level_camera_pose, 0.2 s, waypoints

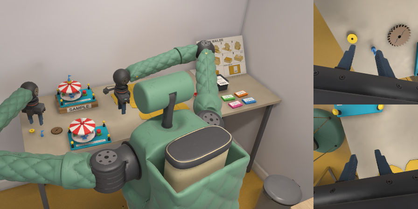R -133 1004 1351, 0 100 0, -47 0 88, 40. L -596 1076 1294, 1 100 0, 99 -1 -14, 46. Camera 1155, 4 58 82, 100 -6 0
R467751588500600500453500588040 L351769574501600500599499486046

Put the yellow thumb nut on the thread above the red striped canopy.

L343774574500600500600500494046
